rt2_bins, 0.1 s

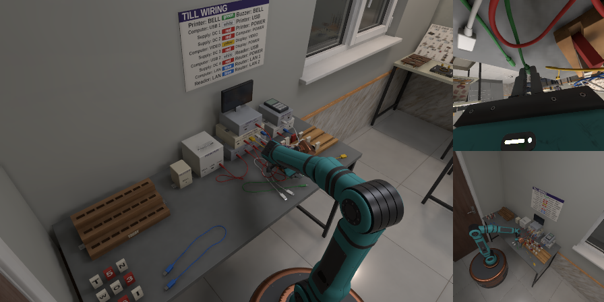R 504 -173 845, -13 -66 -74, 98 -20 0, 9. Camera -261 519 1807, 71 -29 -64, -38 -93 0

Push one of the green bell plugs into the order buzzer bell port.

0 120 142 143 127 127 142 255
